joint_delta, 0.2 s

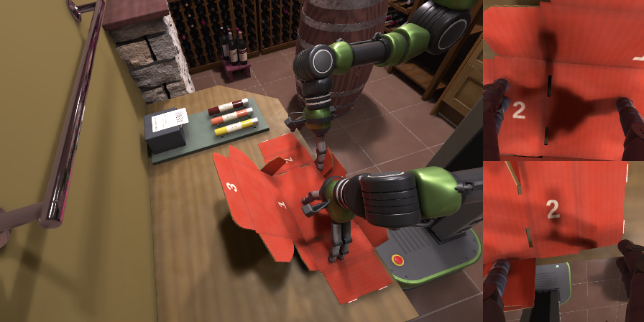R joints -3 2 95 34 -92 93, 492 -150 858, 7 -10 -99, 2 -99 10, 126, tips 0 -77 145, 12 74 147, -12 74 147. L joints -10 10 81 37 -75 91, 568 80 837, 21 2 -98, 2 -100 -2, 126, tips 0 76 145, 12 -74 147, -12 -74 146. Torso joints 710. Base. Camera 750 266 1410, -8 -61 -78, -95 28 -12

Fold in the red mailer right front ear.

R524526483502480484500t500501500i500500500m500500500 L499499490499505492492t500496502i500500500m500506502 B500500500
